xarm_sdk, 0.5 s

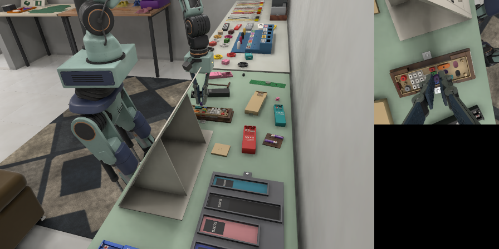R 393 -27 79, 1 -1 -100, -98 19 -1, 12. Base. Camera 472 -951 588, -13 82 -56, 99 11 -6
arm.set_servo_cartesian([392.9, -26.6, 79.0, -179.2, -0.2, -101.0])
arm.set_gripper_position(74)
base.move(0.0, 0.0, 0.0)

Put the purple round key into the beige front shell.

arm.set_servo_cartesian([374.4, -17.1, 59.8, -179.9, -0.4, -100.0])
arm.set_gripper_position(57)
base.move(0.0, 0.1, 0.0)
